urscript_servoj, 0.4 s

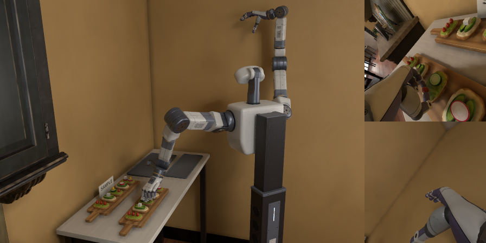R joints 148 19 -29 46 67 -102 11, 376 -179 955, 58 37 -73, 63 36 69, 96, tips 15 -12 123, 21 106 124, 4 106 125, -13 107 122, -28 104 102. L joints 56 121 -117 119 37 -59 145, 71 640 38, 0 0 -100, 44 -90 0, 4, tips 18 -33 106, 19 -59 108, 6 -45 64, -10 -42 57, -22 -41 52. Torso joints 782. Base. Camera -1402 1080 871, 89 -39 -25, -41 -91 -2
servoj([2.5773, 0.3312, -0.5092, 0.8111, 1.1778, -1.7831, 0.1898]) # right
rq_move(0) # right
set_thumb([0.015, -0.012, 0.123]) # right
set_index([0.021, 0.106, 0.124]) # right
set_middle([0.004, 0.106, 0.125]) # right
set_ring([-0.013, 0.107, 0.122]) # right
set_little([-0.028, 0.104, 0.102]) # right
servoj([0.9830, 2.1139, -2.0350, 2.0811, 0.6491, -1.0291, 2.5367]) # left
rq_move(244) # left
set_thumb([0.018, -0.033, 0.106]) # left
set_index([0.019, -0.059, 0.108]) # left
set_middle([0.006, -0.045, 0.064]) # left
set_ring([-0.010, -0.042, 0.057]) # left
set_little([-0.022, -0.041, 0.052]) # left
set_torso([0.782])
set_base([0.000, 0.000, 0.0000])

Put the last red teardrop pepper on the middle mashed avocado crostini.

servoj([0.9856, 2.1035, -2.0440, 2.0756, 0.6437, -1.0282, 2.5465]) # left
rq_move(228) # left
set_thumb([0.018, -0.028, 0.107]) # left
set_index([0.018, -0.064, 0.108]) # left
set_middle([0.006, -0.044, 0.065]) # left
set_little([-0.021, -0.041, 0.052]) # left
set_base([0.000, 0.000, 0.0001])
